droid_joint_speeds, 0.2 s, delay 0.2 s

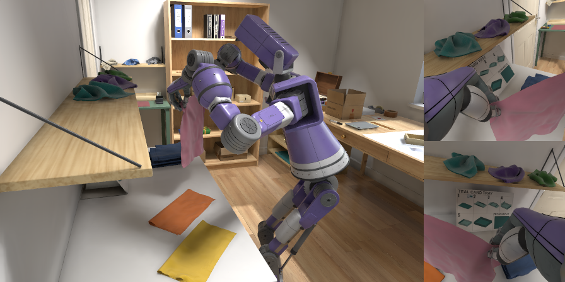R joints 132 41 -75 129 79 -91 105, 422 -32 1202, 6 34 -94, 99 -16 0, 0, tips 14 41 124, 21 50 125, 4 49 125, -13 47 122. L joints 94 57 -33 115 88 -90 45, 463 176 1201, -9 -36 -93, -97 24 -1, 0, tips 15 -43 124, 22 -51 126, 5 -49 125, -13 -47 121. Torso joints 454. Base. Camera 235 1293 1460, 10 -94 -33, -99 -11 2

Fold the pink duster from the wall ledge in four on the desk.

[-0.08, -0.08, -0.14, 0.18, -0.16, -0.12, 0.22, 1.00, 0.000, 0.000, 0.000, 0.000, 0.000, 0.000, 0.000, 0.000, 0.000, 0.000, 0.000, 0.000, -0.15, 0.04, -0.08, 0.13, -0.16, 0.06, -0.12, 1.00, 0.000, 0.000, 0.000, 0.000, 0.000, 0.000, 0.000, 0.000, 0.000, 0.000, 0.000, 0.000, 0.000, 0.000, 0.000, 0.00]
